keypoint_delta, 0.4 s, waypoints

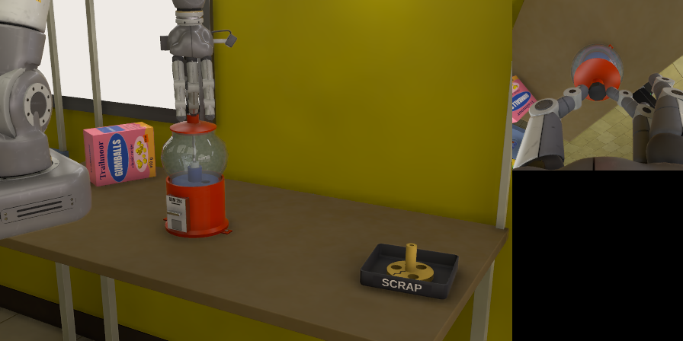R -145 298 1510, 0 100 0, 15 0 -99, 31, tips 0 -28 176, 30 96 176, 0 26 178, -30 94 176. Camera 591, 0 29 96, 100 1 0

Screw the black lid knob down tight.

R500467501495499525503499473t500487500i500521487m500514500r500523487
